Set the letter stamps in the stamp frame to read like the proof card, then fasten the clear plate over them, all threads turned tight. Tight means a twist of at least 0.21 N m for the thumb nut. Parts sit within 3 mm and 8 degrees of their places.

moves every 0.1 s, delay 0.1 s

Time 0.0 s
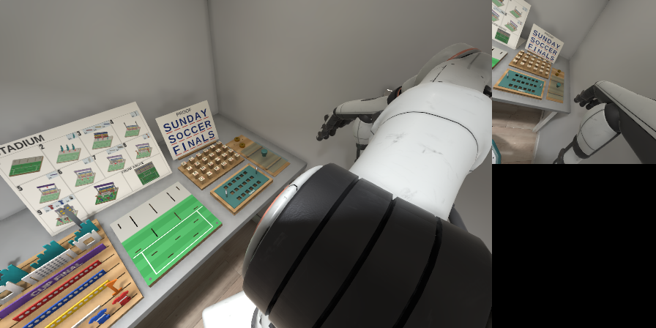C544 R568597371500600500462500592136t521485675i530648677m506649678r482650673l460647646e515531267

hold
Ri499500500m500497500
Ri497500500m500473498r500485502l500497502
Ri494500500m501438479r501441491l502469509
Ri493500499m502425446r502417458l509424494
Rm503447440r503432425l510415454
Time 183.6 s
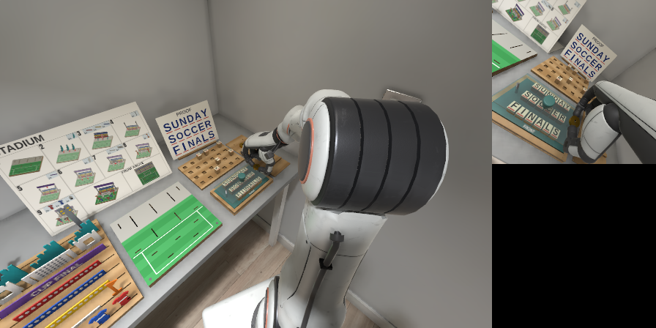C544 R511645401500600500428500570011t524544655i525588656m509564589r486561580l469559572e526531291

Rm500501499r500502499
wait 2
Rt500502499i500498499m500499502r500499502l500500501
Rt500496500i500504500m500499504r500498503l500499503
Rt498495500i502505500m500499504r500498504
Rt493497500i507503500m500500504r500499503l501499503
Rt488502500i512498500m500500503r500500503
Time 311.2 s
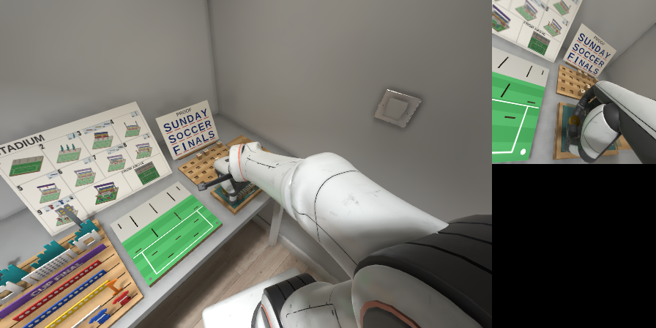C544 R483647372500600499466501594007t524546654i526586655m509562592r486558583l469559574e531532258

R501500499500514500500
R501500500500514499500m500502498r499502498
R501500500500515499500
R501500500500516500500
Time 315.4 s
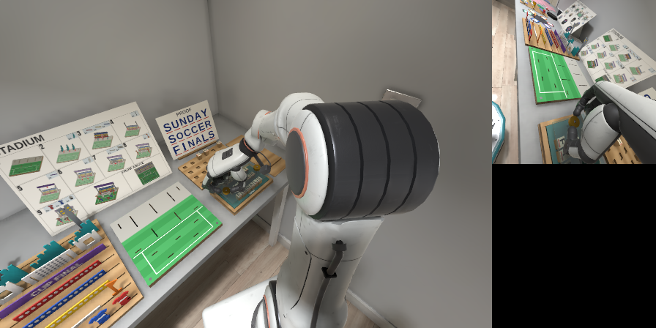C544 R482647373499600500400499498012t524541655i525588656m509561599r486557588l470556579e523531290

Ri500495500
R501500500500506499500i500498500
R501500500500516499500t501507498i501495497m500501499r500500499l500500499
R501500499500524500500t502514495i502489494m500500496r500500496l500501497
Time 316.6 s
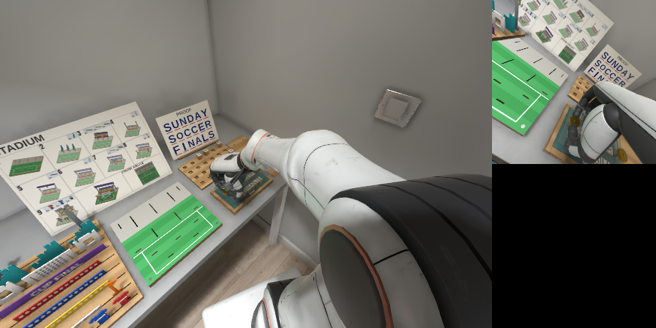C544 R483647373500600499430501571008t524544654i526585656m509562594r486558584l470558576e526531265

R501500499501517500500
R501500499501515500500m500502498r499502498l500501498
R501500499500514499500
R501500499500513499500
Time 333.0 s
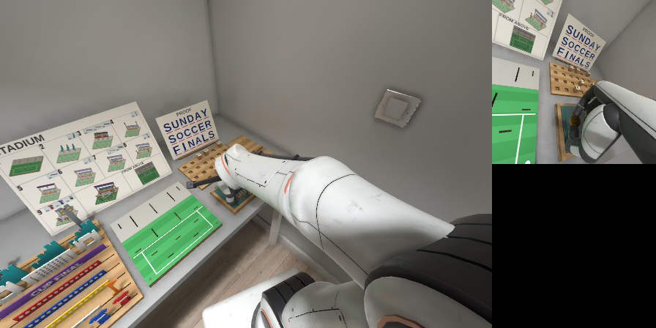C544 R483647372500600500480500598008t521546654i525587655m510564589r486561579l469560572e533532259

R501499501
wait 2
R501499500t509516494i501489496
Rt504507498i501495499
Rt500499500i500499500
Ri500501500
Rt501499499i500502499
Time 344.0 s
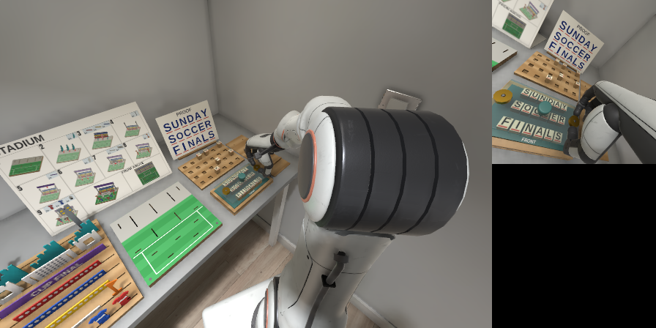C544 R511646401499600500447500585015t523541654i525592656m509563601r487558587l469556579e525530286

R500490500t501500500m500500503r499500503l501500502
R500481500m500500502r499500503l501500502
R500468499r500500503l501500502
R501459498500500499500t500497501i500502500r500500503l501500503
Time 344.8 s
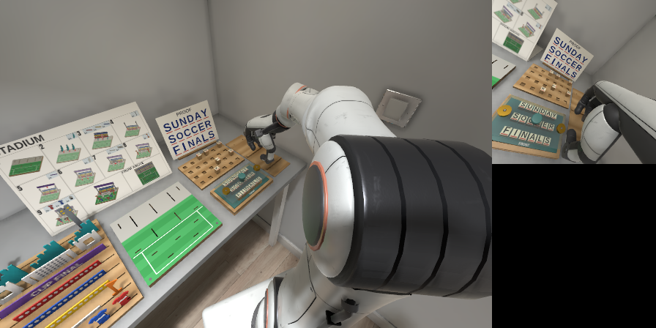C544 R512621398500600501447500585031t522531659i522604662m509562605r486557594l470556584e524530271

R505480464i500501502
R505493460t501499502
R504500466
R503500476t501499500
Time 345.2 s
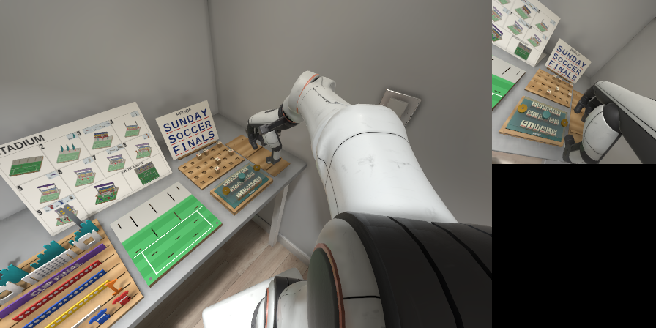C544 R513614383500600501447499585036t520527666i521607667m509562605r486557594l470556585e521533254

R502501489t501499500
hold
R500501500
hold
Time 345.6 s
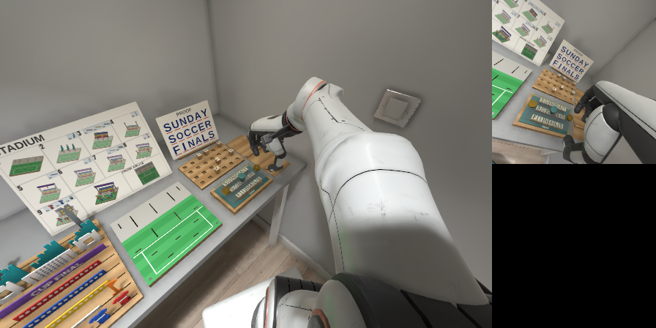C544 R514614379500600501447500585037t521526666i521607667m509562605r486557594l470556585e520533252

hold
hold
hold
hold
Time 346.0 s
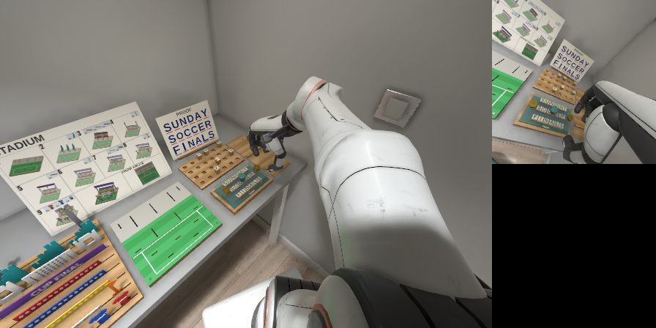C544 R514614379500600500447500585037t521526666i521607667m509562605r486557594l470556585e520533253

hold
hold
hold
hold
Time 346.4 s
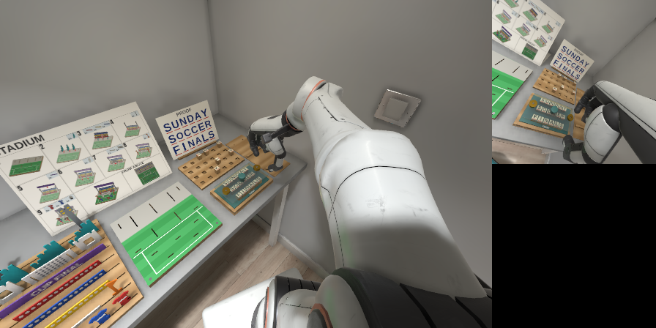C544 R514614379500600500447500585037t521526666i521607667m509562605r486557594l470556585e520533253

done
